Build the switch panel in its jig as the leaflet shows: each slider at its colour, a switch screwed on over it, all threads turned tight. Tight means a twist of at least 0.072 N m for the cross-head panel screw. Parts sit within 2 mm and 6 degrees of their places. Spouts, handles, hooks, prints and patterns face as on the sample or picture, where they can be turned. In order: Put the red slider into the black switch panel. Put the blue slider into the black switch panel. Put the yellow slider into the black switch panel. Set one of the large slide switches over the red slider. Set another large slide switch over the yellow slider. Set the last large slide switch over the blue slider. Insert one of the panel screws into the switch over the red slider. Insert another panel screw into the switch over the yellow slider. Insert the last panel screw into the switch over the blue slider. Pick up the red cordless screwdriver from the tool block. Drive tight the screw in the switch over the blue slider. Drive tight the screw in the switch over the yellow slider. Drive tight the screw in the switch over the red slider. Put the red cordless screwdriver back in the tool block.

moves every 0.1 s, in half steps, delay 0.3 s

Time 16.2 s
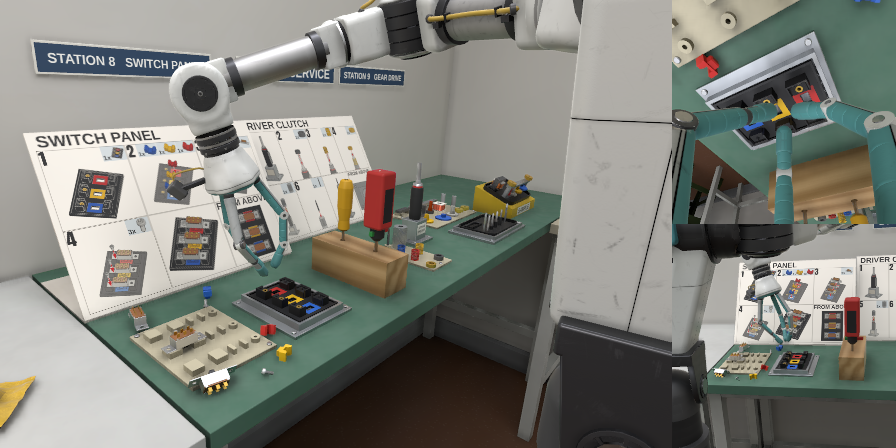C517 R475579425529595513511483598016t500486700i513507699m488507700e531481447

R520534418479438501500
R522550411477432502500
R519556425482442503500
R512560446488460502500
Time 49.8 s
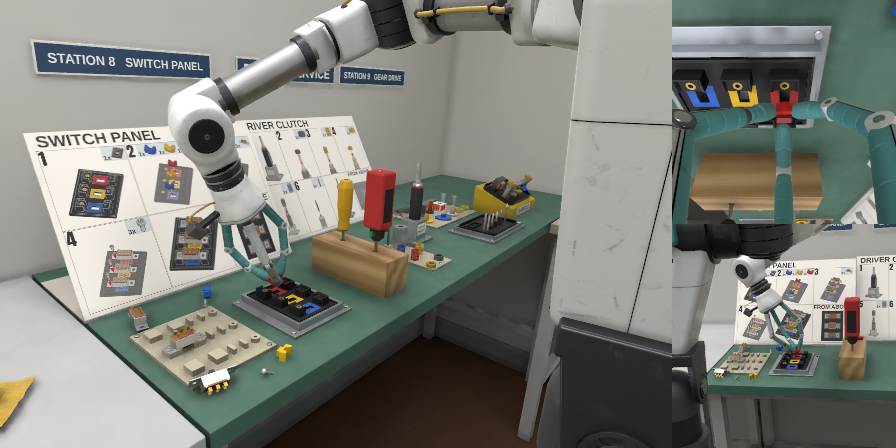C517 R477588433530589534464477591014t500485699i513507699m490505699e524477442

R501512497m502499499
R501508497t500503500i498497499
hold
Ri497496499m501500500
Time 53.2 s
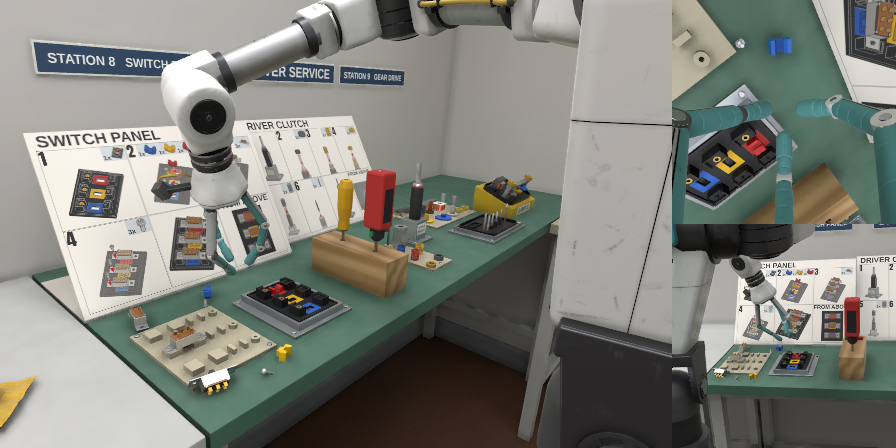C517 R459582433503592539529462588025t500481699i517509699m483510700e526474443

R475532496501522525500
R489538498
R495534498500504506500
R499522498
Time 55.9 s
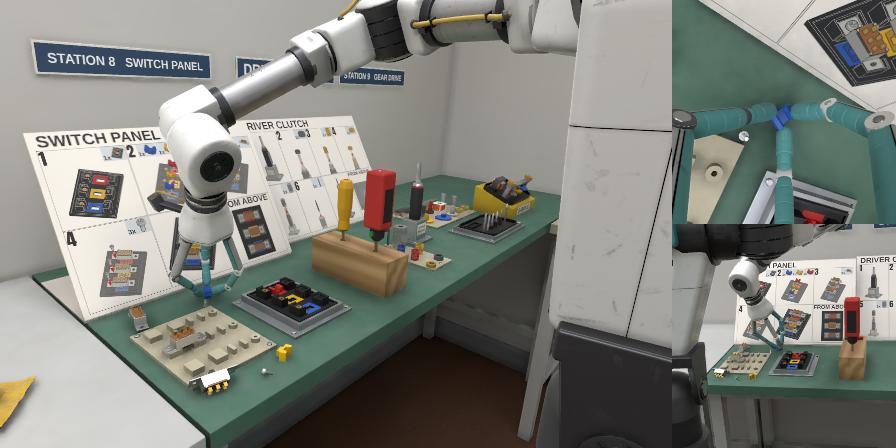C517 R447595432485589543567478571015t500486699i511507699m488507699e523482442

hold
R501488497
R501476497
R501460497
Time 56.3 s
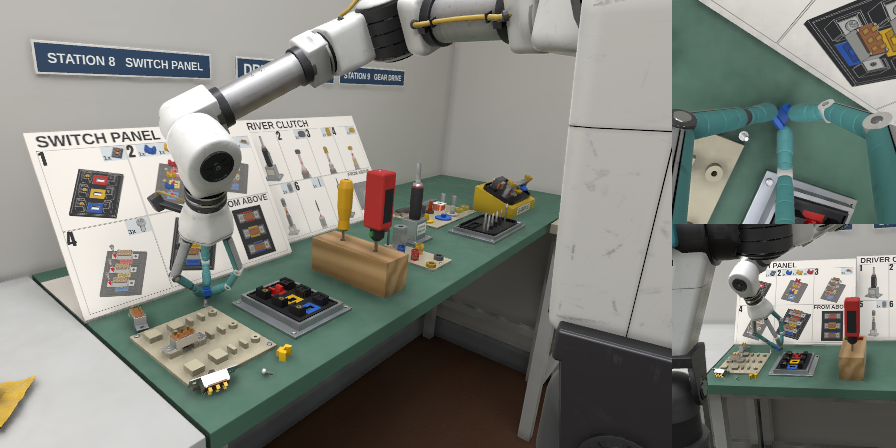C517 R447595433485589543567478571012t500486699i509506698m489507699e523482442

R503450497500502500500
R512450493497508499500m502496499
R526458488496518500500
R547468483493534498500
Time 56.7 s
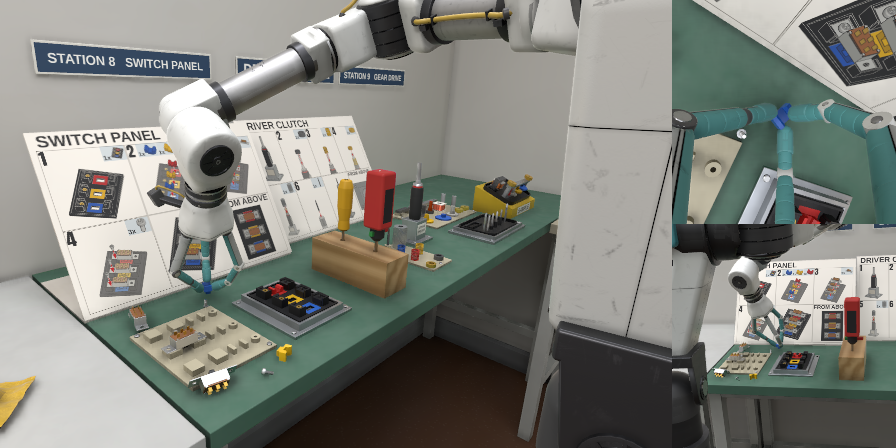C517 R448592433485589543567477571012t500486699i509506698m489507699e523481442

R567478475491548499500
R583484471493560498500
R591486468493566498500
R594486467497568497500
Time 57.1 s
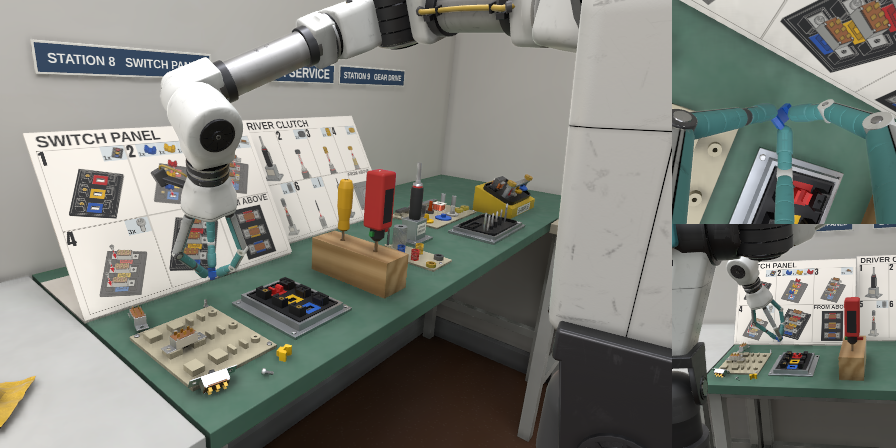C517 R452585431489590542573479565012t500486699i509506698m489507699e526477443

R597486468499568496500e519502510
R596488466502568495500e514504508
R593488468504568494500e514506508
R589492469506564493500e514510508
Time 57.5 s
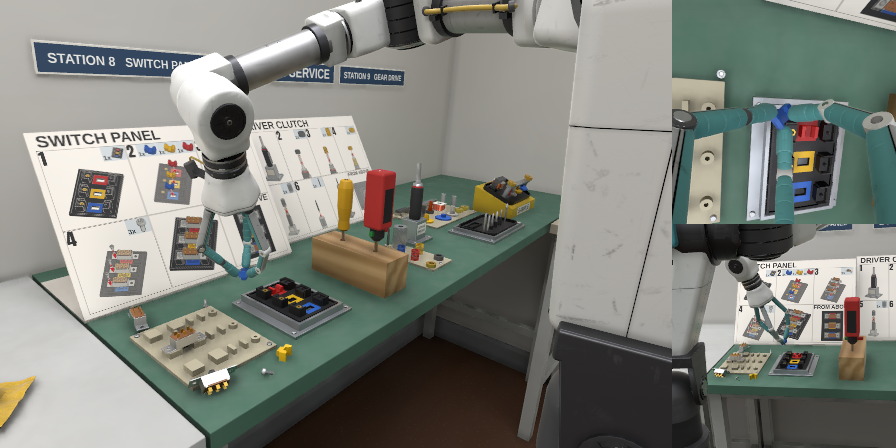C517 R467583427504592539592481535012t500486699i509506698m489507699e529477446

R580494474509558495500e514510508
R559510480507542495500e508518505
R537530486505526496500e501526502
R516538492e496522500
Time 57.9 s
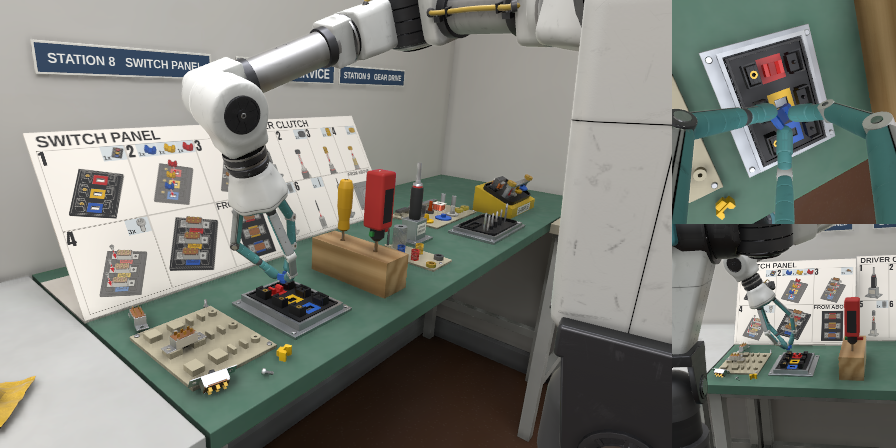C517 R484581422521591536598478497012t500486699i509506698m489507699e532478447

R507534495502506499500e492520496
hold
R500508496
hold
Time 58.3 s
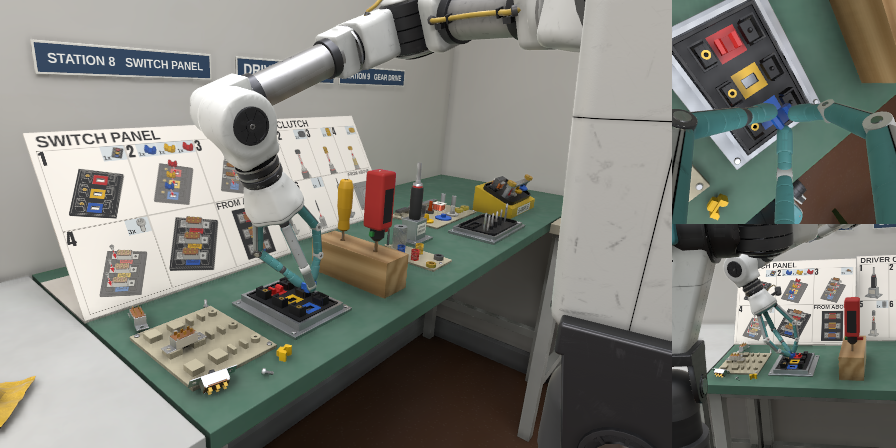C517 R493585419530589534595477478012t500486699i509506698m489507699e532481447

hold
hold
R499502498
R499506498500502500500
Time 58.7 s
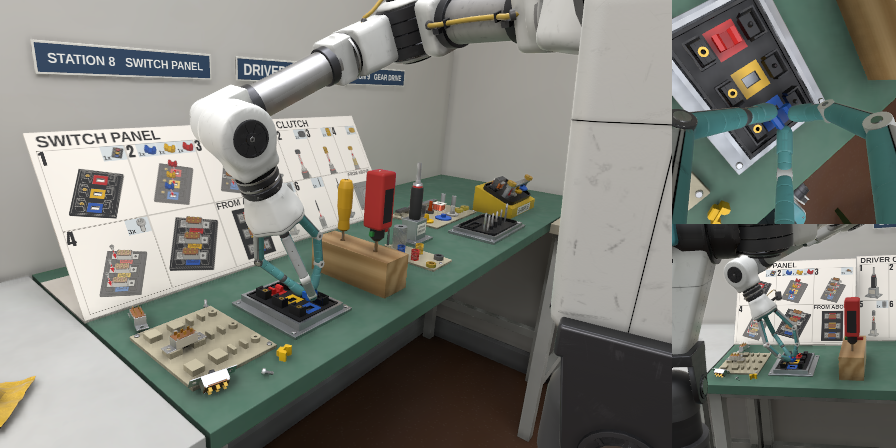C517 R493587419530589534594477477012t500486699i509506698m489507699e531483447

R499512498500506500500
R499514498
R499514498500506500500
R499512498
R501512497
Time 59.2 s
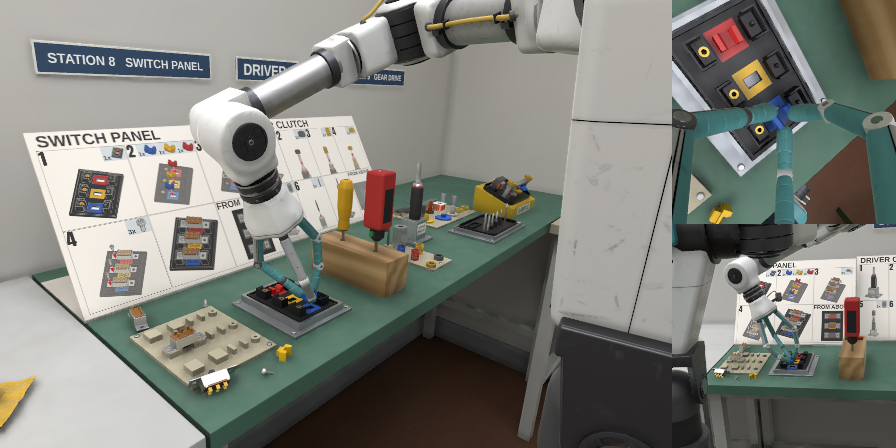C517 R493589419531589533594477476012t500486699i509506698m489507699e531483447

R501510497
hold
hold
hold
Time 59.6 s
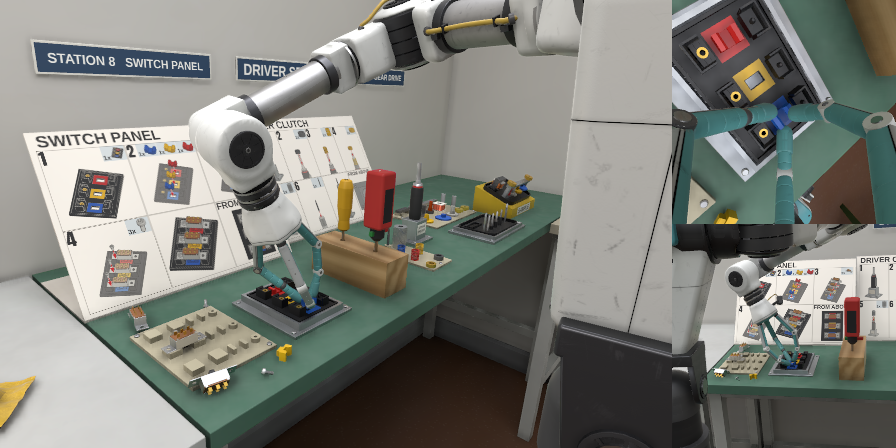C517 R493591419532589532593477473012t500486699i509506698m489507699e530485446

hold
Rt500502500m501498500
Rt500499500m500500501
Ri501501500m499500500
Rt500498500i502501500m499501499
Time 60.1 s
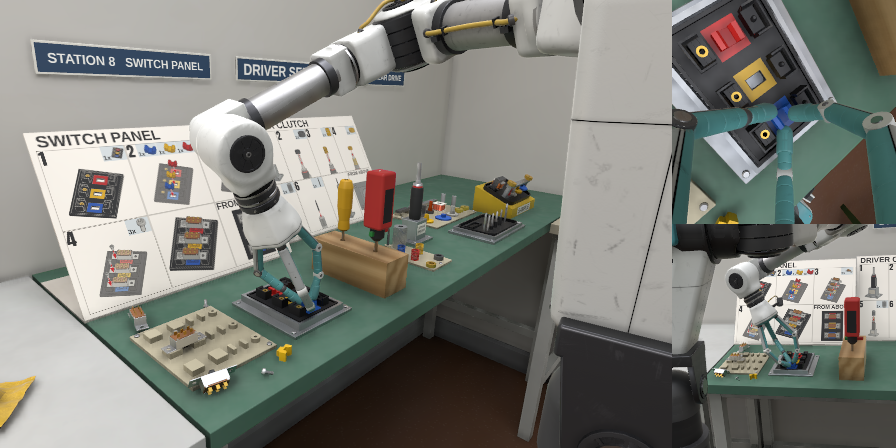C517 R493592419531589532594477473012t500486699i509506698m489507699e530486446

Rm499501499
Rt500499500
Ri502501500m498500500
Rt500499500i503502501
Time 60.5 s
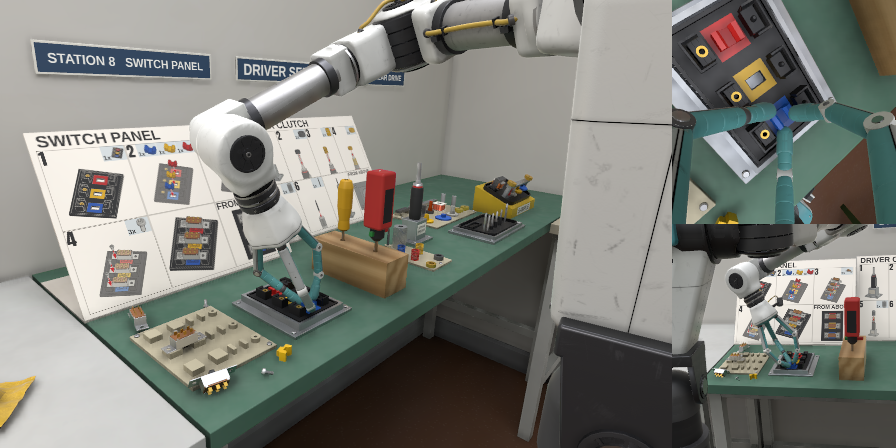C517 R493592419531589532594477473015t500485699i510506698m488508699e530486446

hold
Ri502501501
hold
hold
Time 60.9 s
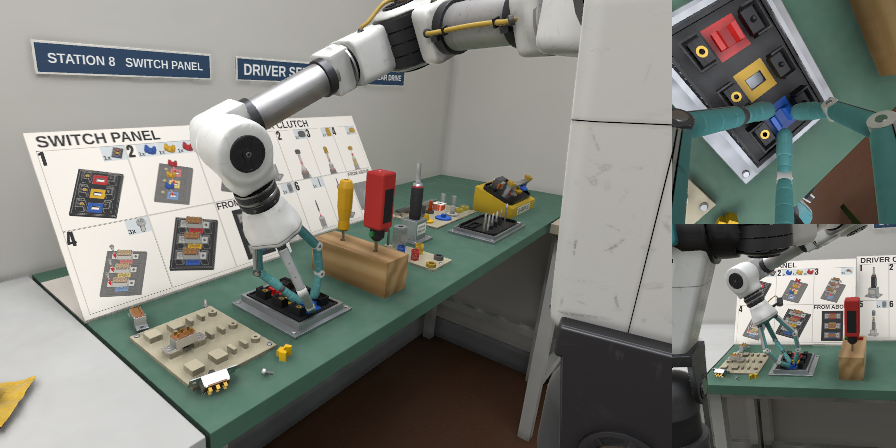C517 R493592419531589532594477473020t500483699i513508699m486508699e530486446

R501486497i501500500
R500472496t500497500i503502500m497502500
R498452490498500505500t500494500i506503500m494503500
R497440474494502513500
R490448440483504530500t500497500
R485468403473506548500
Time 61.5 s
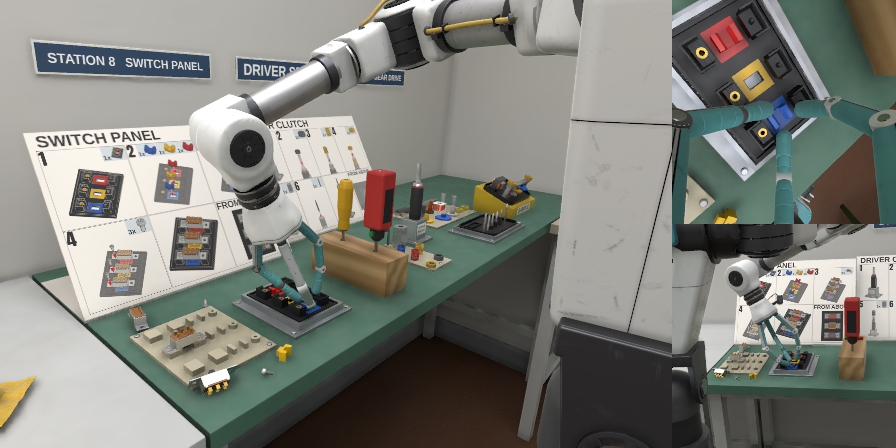C517 R493590419531589532594477473025t500481699i516509699m484509699e530485446

R481486381465508560500
R482498378463508561500e573518528
R487514402469506548500e560528523
R490530433478504532500e536532512
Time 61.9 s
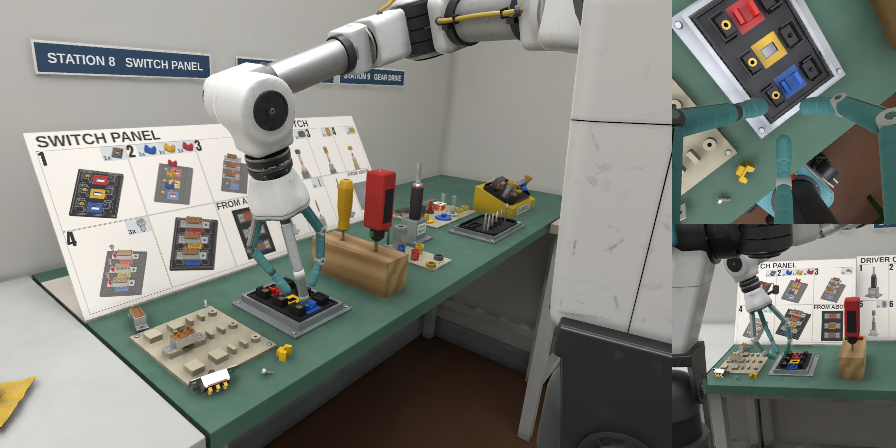C517 R490583408514597522596492473034t500477699i520511699m480511699e537481450

R495538463
R496536484
R500524494499500503500
hold
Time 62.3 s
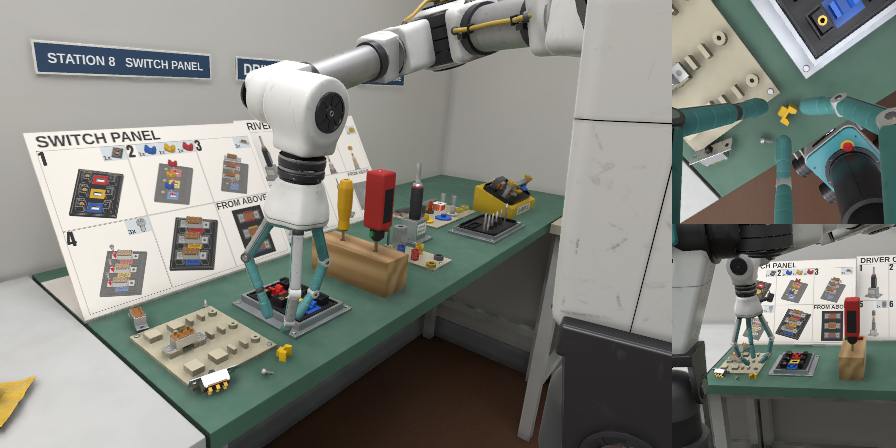C517 R486586392488599505594513469034t500477699i520511699m480511699e546485453

R501502497
hold
hold
R501506497
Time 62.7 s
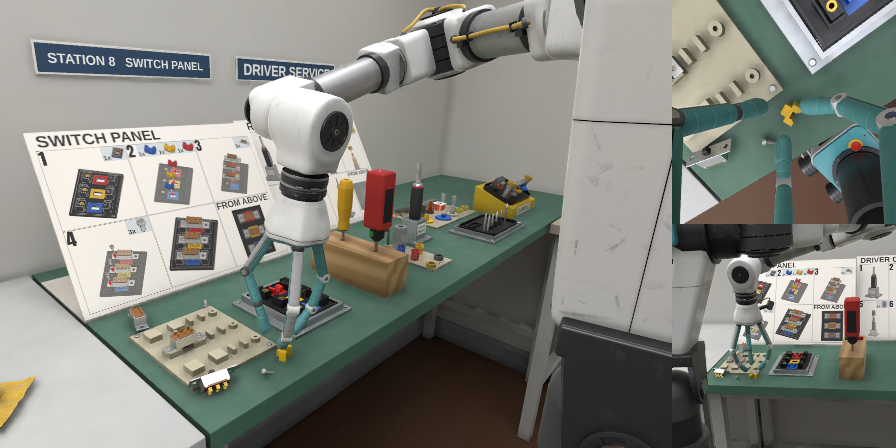C517 R486590390487599504594514469034t500477699i520511699m480511699e546488453

R500512496
R500520496
R500524496
R499524498
R499520498
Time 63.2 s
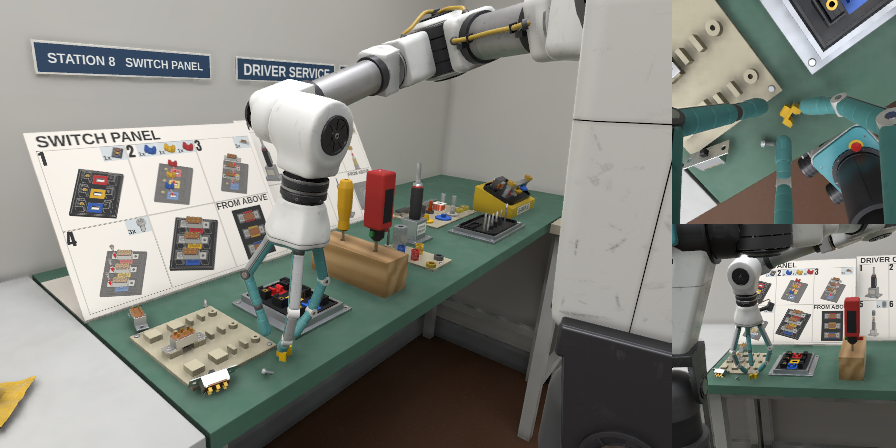C517 R486592390487599504594514469034t500477699i520511699m480511699e546489453

R501512497
hold
R501500497
hold
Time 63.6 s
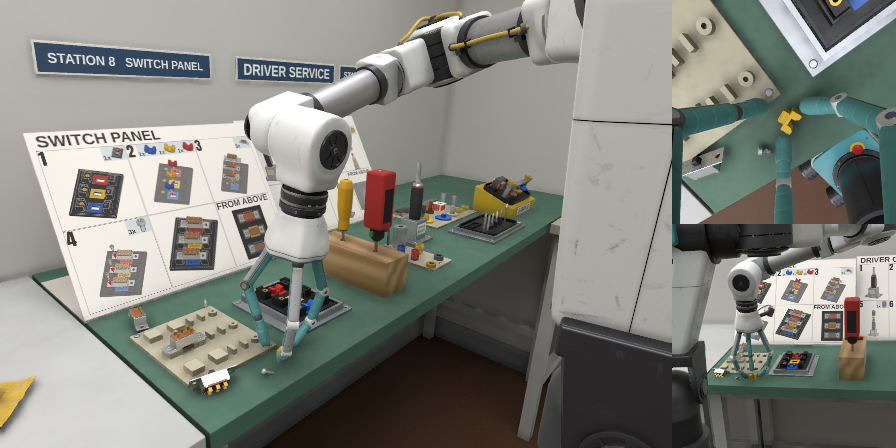C517 R486596390487599504594514469034t500477699i520511699m480511699e545491453

hold
Rt500505500i496498500m503498500
hold
Ri496498500m503498500
Rt500502500m502499500
Rt500504499i495497499m505498499
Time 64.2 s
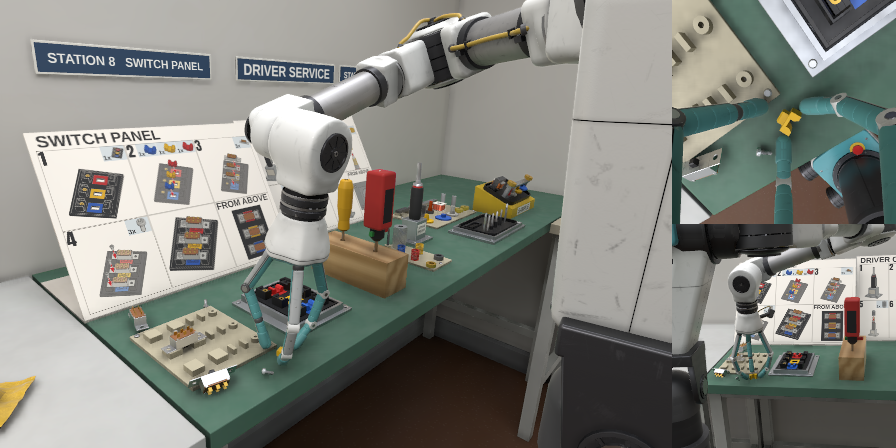C517 R486596390487599504594514469032t500478699i519511699m480511699e545492453

hold
Rt500499500i499500500m501500500
Rt500497501m501500501
Ri500502500
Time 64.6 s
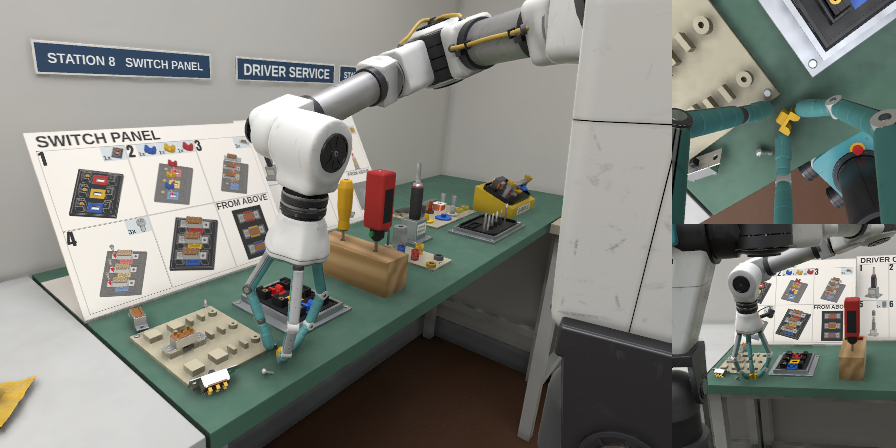C517 R486596390487599504594514469023t500483699i516509699m483509699e545492453

Rm502500500
Ri499501500
Rm502500500
Ri498500500m502500500
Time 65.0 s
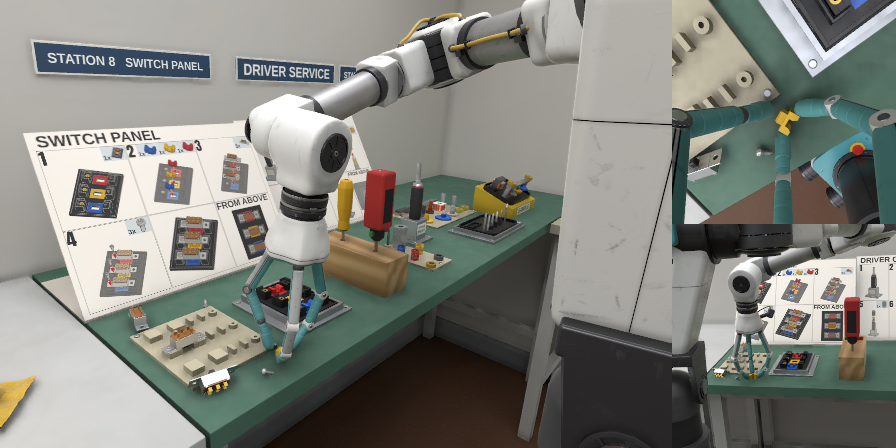C517 R486596390487599504594514469024t500482699i516509700m483509700e545492453

hold
Rm503500499
R500494496
R500486496i497499499
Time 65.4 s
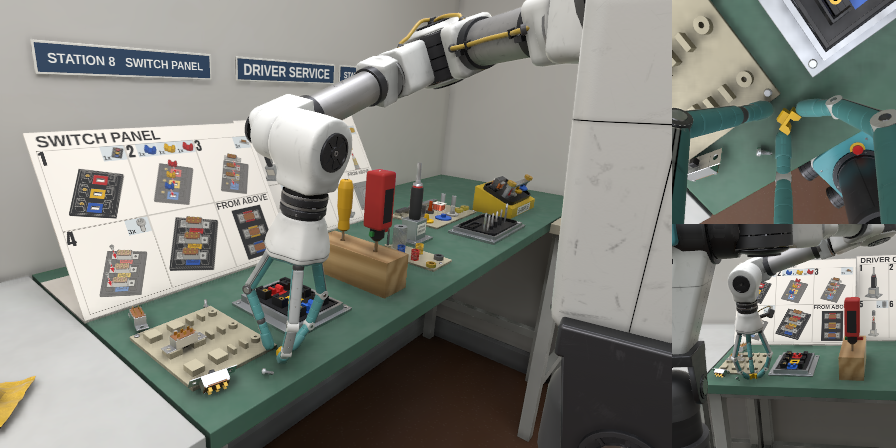C517 R486596390487599504594514469024t500482700i517510700m484509700e545492453

R499474496
R499460498
R495452498499504498500
R489450498499510496500e501474502
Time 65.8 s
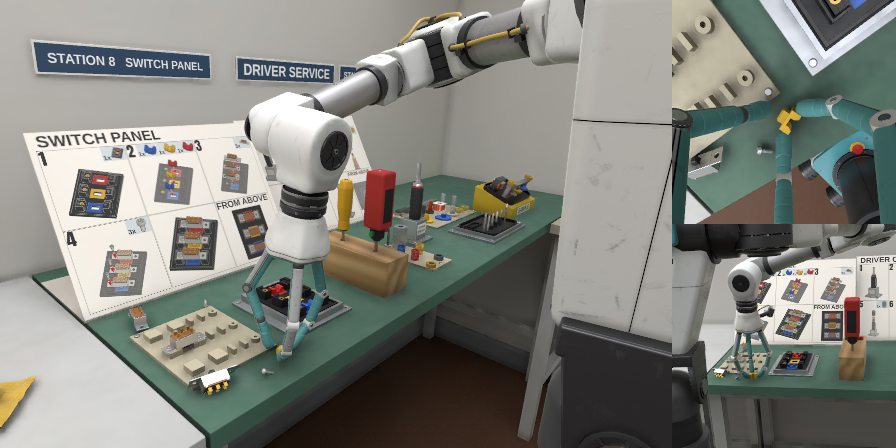C517 R486595390487599504594514469024t500482700i517510700m484509700e545492453

R473456497495522493500i497499499m503500499e485478495
R452466499494536489500i496499499
R437476498493546486500
R431482498492550484500
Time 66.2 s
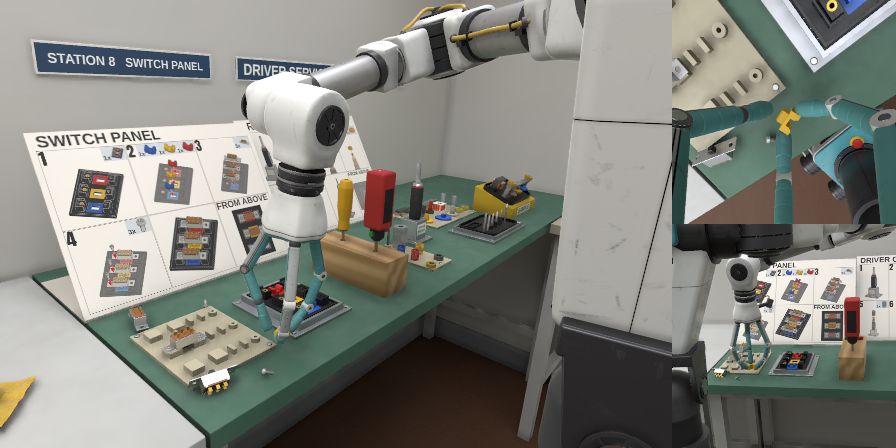C517 R484588390488599504593513466024t500482700i516509700m484509700e545488453

R441496496493544486500
R459516498495530491500
R480532497499516496500
R493536498
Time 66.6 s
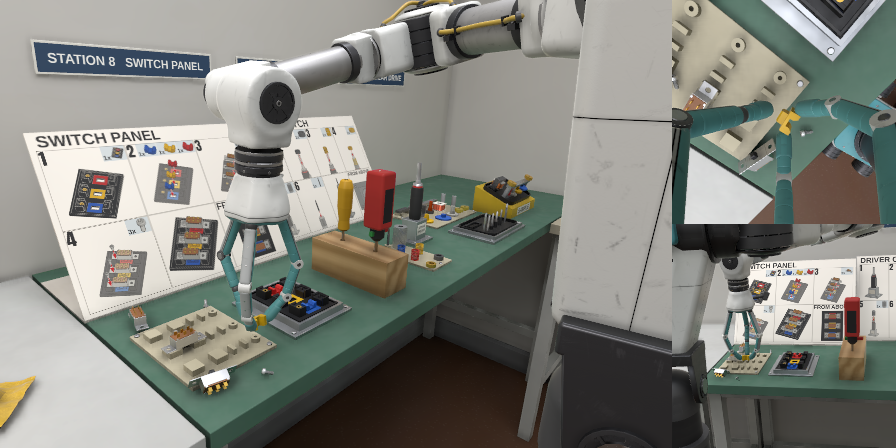C517 R475584390497600501582503443024t500482700i516509700m484509700e538487450

R499526498i496499499
hold
R501504497m504500499
hold
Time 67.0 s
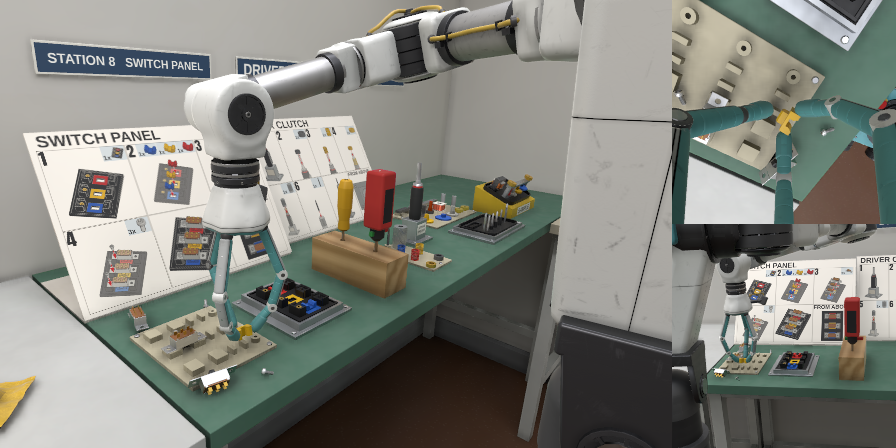C517 R471589390500600500576500435024t500482700i516509700m484509700e533490448

hold
Rm504499499
R499498498i495499499
R499504498
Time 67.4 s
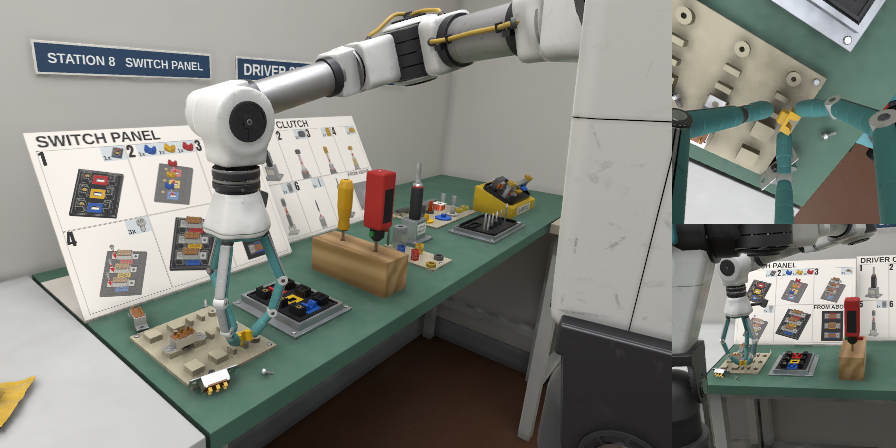C517 R471590390500600500576500435024t500482700i516509700m484509700e533491448

R501512497
R499514498
R496512501
R491504505
R490500508m505499499
R488498509
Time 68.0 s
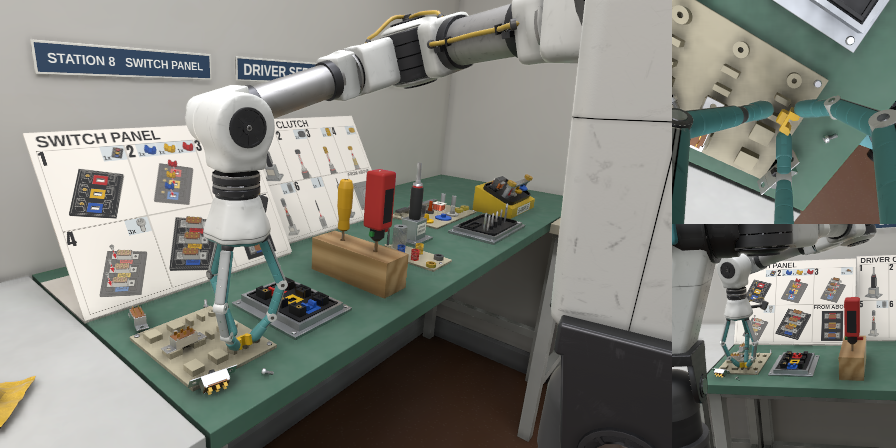C517 R471592390500600500576500435023t500482700i516509700m484509700e533492447

R486502509
R486504509
R488506509
hold
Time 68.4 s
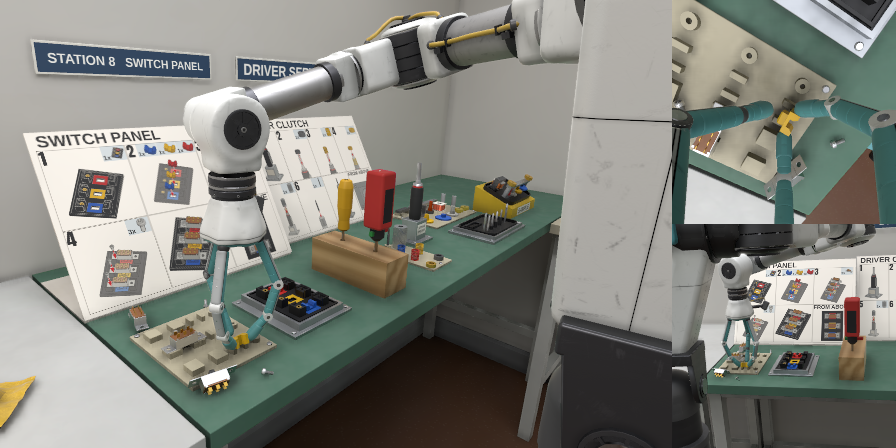C517 R469593392500600500576500435024t500482700i516509700m484509700e533493447

hold
Rm505498498
Ri496500499
hold
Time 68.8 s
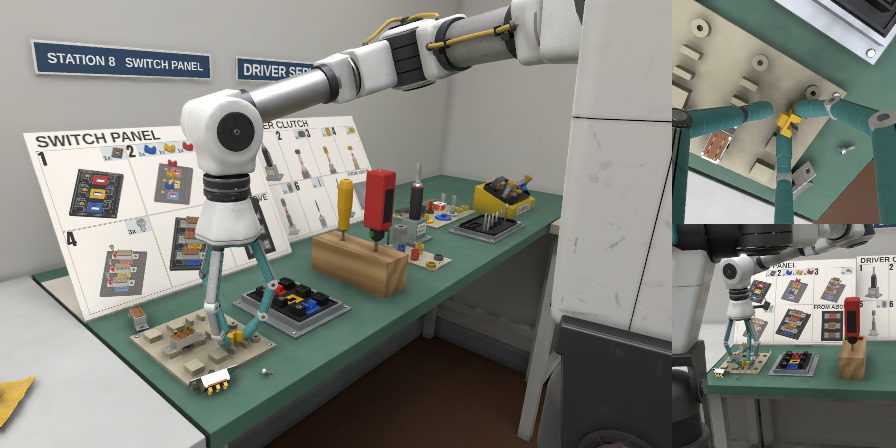C517 R467594393500600500576500435023t500482700i516509699m484509700e532493447

hold
Ri495500499m505500499
hold
hold
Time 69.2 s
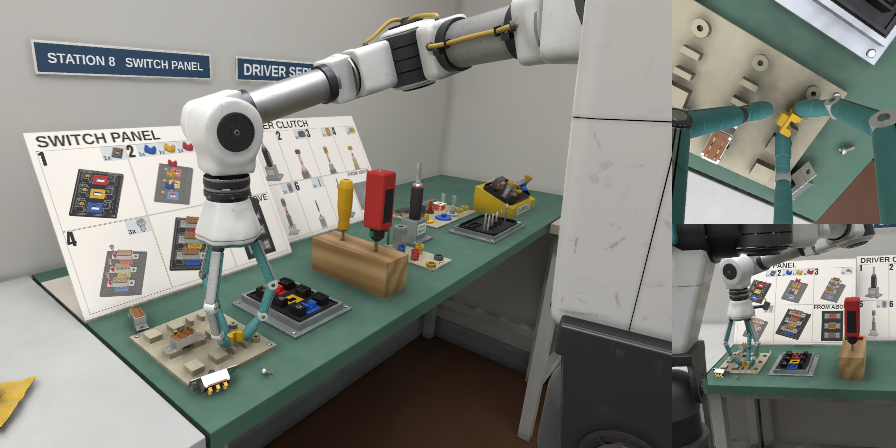C517 R467594393500600500576500435023t500482700i516509699m485508699e532494447

R499498498m505500500
hold
Rm505500499
Rm505501499
Rt500494500i500502499m500504499
Ri501503499m499504499
Rt500496500i501502499m498504499
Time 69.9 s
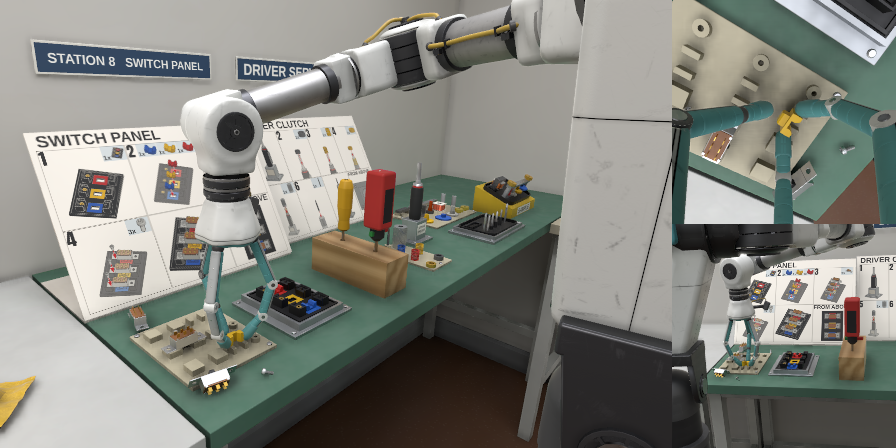C517 R467594393500600500576500435023t500482700i516509700m484508700e532493447

Ri502501500m498502500
Ri502500500m497500500
Ri502500501m497499501
Ri502500501
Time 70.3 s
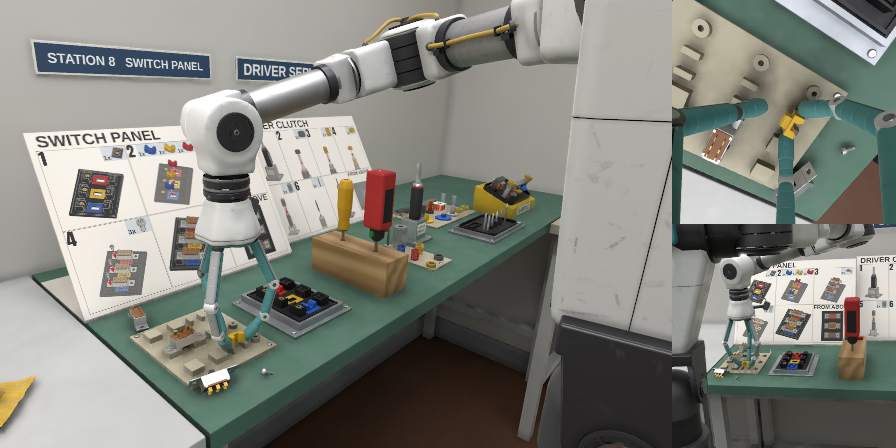C517 R467594393500600500576500435031t500476700i517512699m483512699e532494447

hold
hold
R501488497
R501476497
R500460496500498500500e504476505
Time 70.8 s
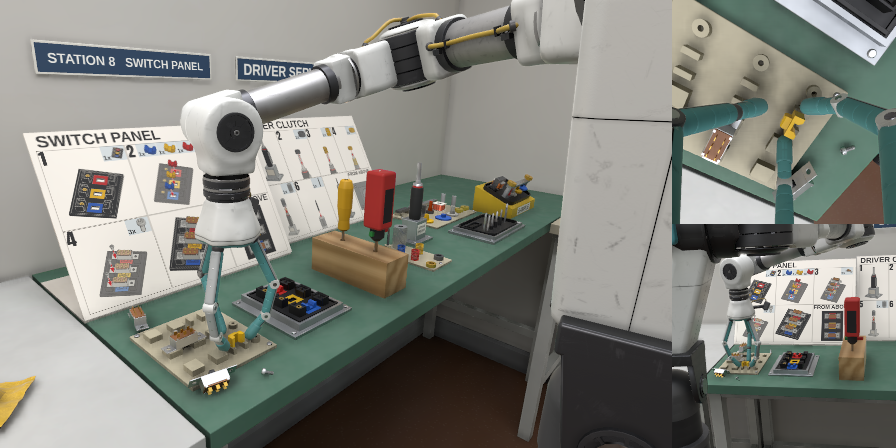C517 R467594393500600500576500435035t500476700i520512700m480512700e532494447

R502454495500494500500
R502468495500492500500
R502488495500490500500
hold
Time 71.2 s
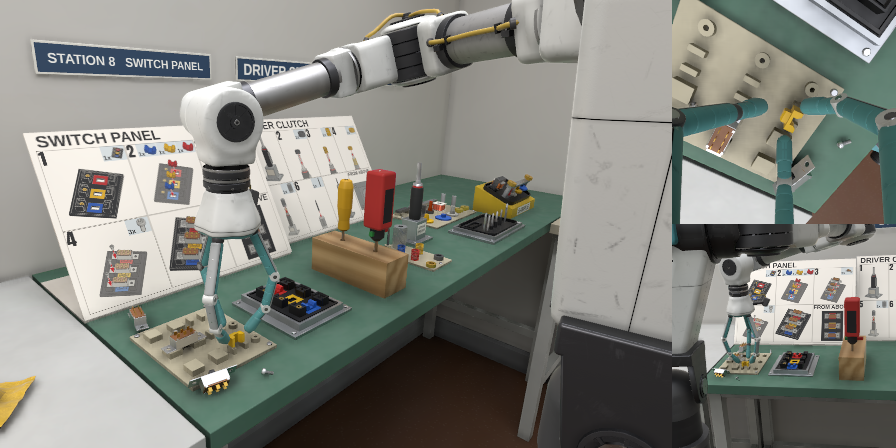C517 R467590393500600500576500435035t500476700i520512700m480512700e533492447

hold
R499500498
hold
hold
